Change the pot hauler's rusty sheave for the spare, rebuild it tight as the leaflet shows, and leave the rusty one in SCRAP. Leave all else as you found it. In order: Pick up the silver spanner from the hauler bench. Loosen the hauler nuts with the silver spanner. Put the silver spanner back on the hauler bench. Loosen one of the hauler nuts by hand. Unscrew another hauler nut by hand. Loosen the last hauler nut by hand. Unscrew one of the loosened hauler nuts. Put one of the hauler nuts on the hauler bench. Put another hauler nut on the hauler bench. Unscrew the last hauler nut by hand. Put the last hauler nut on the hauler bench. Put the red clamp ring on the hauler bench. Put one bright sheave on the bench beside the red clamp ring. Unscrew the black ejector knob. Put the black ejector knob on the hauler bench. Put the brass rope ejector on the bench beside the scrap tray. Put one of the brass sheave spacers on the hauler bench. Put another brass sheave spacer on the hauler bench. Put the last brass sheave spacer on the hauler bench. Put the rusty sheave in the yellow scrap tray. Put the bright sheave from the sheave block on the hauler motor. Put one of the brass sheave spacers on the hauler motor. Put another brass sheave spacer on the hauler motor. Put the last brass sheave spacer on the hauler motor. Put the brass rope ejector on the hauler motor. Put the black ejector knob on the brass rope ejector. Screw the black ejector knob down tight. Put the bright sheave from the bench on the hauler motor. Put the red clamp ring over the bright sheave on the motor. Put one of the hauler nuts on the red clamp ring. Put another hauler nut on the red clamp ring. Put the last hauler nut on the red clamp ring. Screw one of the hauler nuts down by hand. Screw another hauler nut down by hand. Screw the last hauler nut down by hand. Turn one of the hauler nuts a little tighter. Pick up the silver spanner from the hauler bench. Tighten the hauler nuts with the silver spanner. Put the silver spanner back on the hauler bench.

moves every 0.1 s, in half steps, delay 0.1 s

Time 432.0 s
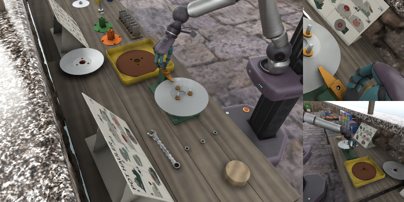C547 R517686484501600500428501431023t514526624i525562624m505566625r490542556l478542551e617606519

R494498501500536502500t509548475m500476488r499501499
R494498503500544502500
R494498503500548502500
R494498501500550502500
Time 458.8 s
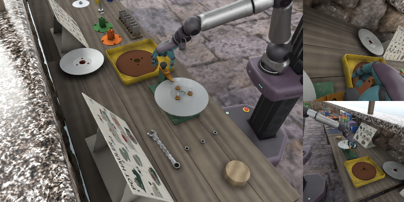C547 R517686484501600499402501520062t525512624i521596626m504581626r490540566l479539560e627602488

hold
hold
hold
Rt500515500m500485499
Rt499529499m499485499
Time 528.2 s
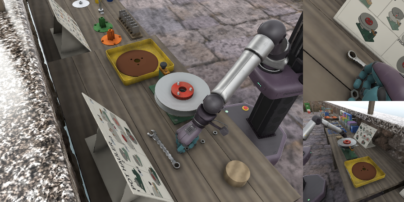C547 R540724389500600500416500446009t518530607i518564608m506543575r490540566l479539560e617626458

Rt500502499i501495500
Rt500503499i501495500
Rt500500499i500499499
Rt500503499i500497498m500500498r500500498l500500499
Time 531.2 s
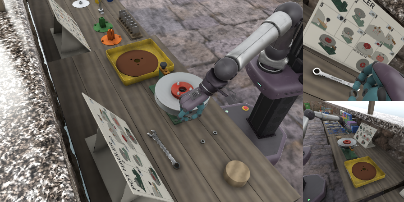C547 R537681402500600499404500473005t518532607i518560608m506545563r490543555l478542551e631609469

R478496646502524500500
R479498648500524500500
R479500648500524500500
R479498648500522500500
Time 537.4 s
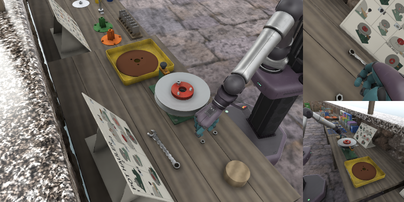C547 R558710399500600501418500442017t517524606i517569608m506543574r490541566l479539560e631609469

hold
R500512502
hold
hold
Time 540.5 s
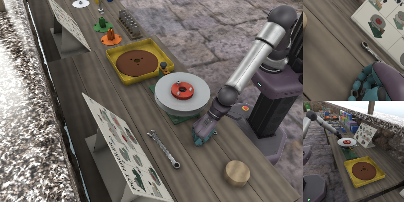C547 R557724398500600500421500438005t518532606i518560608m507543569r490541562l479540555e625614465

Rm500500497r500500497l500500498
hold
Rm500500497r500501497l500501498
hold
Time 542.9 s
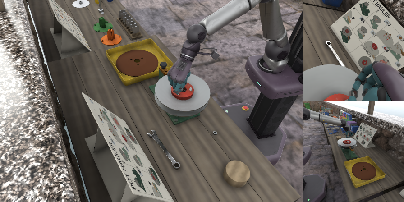C547 R532682436500600501444500417005t518532606i518560608m507545562r490543556l478541551e617605504

hold
hold
hold
hold
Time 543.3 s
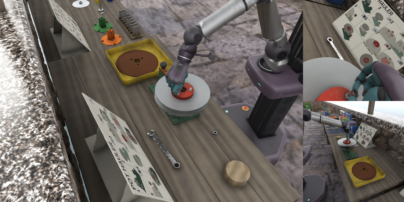C547 R531686437500600501445500416005t518532606i518560608m507545562r490543556l478541551e615606506

R502500502498500500500
R502502502496500501500
R505506503494500503500
R505510503492500503500
R505512503
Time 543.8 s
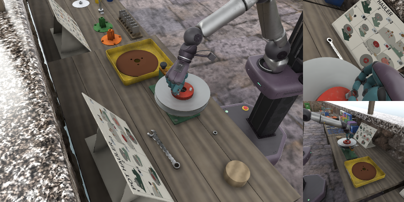C547 R531686437499600499445499416005t518532606i518560608m507545562r490543556l478541551e615606507

R502512502
R502514502
R500510502
hold
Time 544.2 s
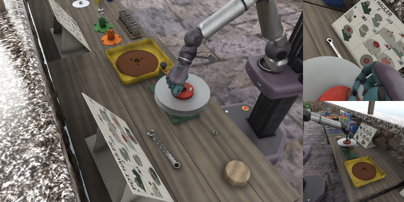C547 R531689437498600497445496416005t518532606i518560608m507545562r490543556l478541551e615606508

R502498502
hold
Rt500504498i502491495
hold
R503498504
hold
Rt499504498i501492496
Rt499502499i500496498
Rt500499500i500501500
Rt500497500i500502500
Rt500495502i500504500
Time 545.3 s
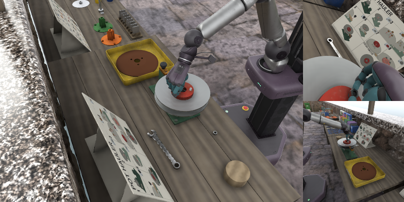C547 R531689437498600497445496416007t517532606i518561608m507545562r490543556l478541551e614606508

Rt499493500i499508499m500499504r500498502l500499502
R500498502t500495500i499508499m500498507r500498506l500498505
Ri499504500m500498507r500500505l500499504
Rm500499507r500500503
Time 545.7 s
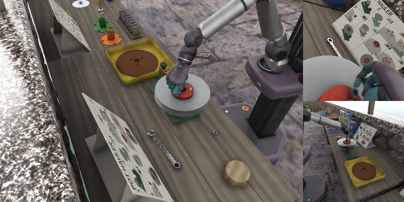C547 R531689438498600497445496416016t517525607i517569607m507544566r490541559l478540553e614606508

Rr500500502l501500502
Rm500501503r500500502l500500503
R502482502m500501502r500500502l500500502
R502460502r500500502l500500502
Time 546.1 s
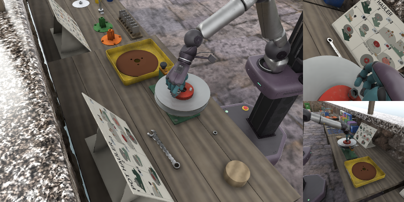C547 R531689437498600497445496416017t517524607i517569608m507543573r490541563l478540557e614606508

R524446488500504500500r500500502l501500501
R555448468500510500500
R590464448502514500500r500499501l501499501
R612478434502516500500r500499501
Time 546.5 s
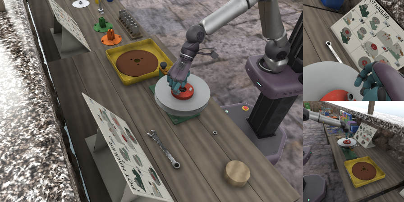C547 R533682436498600497444496417017t517524607i517569608m507544574r490541565l478540559e618604507

R623490426502516500500
R627496425500514500500
R629502423500514498500
R629508425500516498500
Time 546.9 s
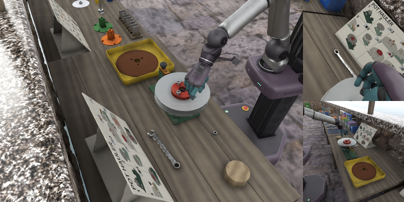C547 R553680423498600498437497423017t517524607i517569608m507544574r490540566l479539560e634597501

R614536434502518498500
R592572446502518500500
R561608465502518500500
R533632482502516498500
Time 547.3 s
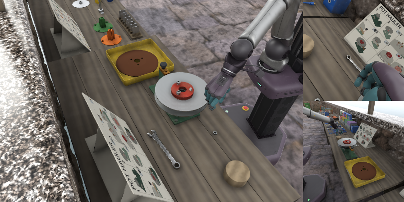C547 R570686412499600499430498429017t517524607i517569608m507544574r490540566l479539560e640597494

R515638493500516498500
R506634499500514498500
R504614501500512500500
R502590502
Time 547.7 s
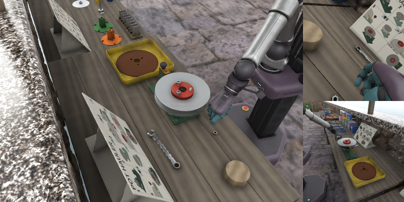C547 R573705411500600500425500434017t517524607i517569608m507544574r490540566l479539560e637600485

R503560504500506500500
hold
hold
hold
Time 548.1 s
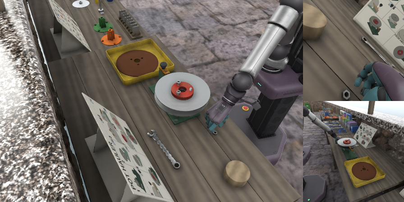C547 R573717411500600500422500437017t517524607i517569608m507544574r490540566l479539560e636603476

hold
R499514496
R499530492
R499538492
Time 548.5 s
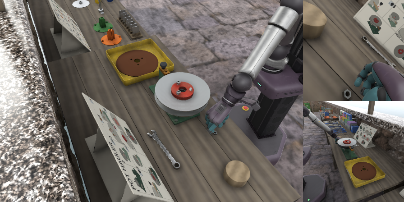C547 R573719410500600500422500437017t517524607i517569608m507544574r490540566l479539560e636604474

R499536494500502502500
R500522500500502502500
hold
R500502502
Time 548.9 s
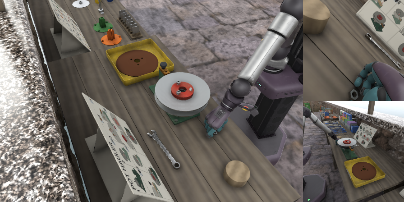C547 R573724409499600500422500438017t517524607i517569608m507544574r490540566l479539560e636607470

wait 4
R500500502
hold
hold
Rt500505499i500495500
hold
Rt500504500i501495500
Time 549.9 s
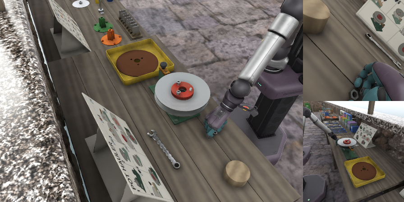C547 R572724409499600500422500438013t517527606i517567607m507544574r490540566l479539560e636607469

R502500502t500502500i501495500
hold
Rt500502500i500496500
Rt500503500i500496500
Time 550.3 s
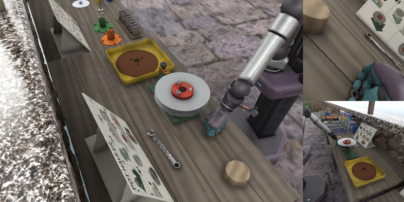C547 R572724409499600500422500438008t517530606i518561607m507544574r490540566l479539560e636607469

Rt500502500i500498500
Rt500501499m500500499
Rt501503498i501496498m500500497r500500497l500500498
Rt501506497i501494497l501500497
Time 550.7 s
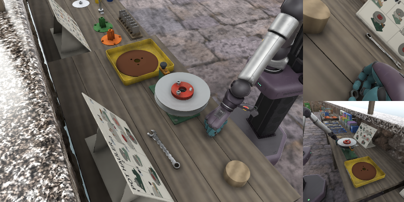C547 R573724409499600500422500438006t517531606i518560608m507544574r490540566l479539560e636607469

Rm500500497r500500497
Rt500506497i501492497m500500497r500500497l501501497
Rm500500497r500500497
Rm500500497r500500497l500500498
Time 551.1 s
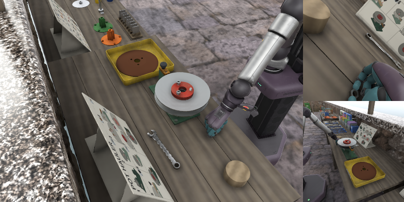C547 R573724409499600500422499438005t518532606i518560608m507544569r490540561l479540555e636607469

Rt500506497m500500497r500501497l500500498
hold
Rm500500497r500501498l500501498
hold
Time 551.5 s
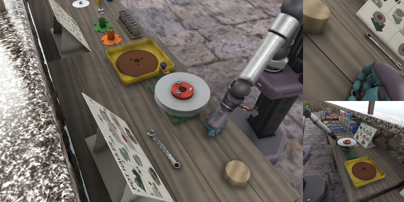C547 R573724409499600500422499438005t518532606i518560608m507544566r490541558l479540553e636607469

Rm500500497r500501498l500501498
hold
hold
R500478502500498500500m500501500r499501499l500501499
R501452504500496500500
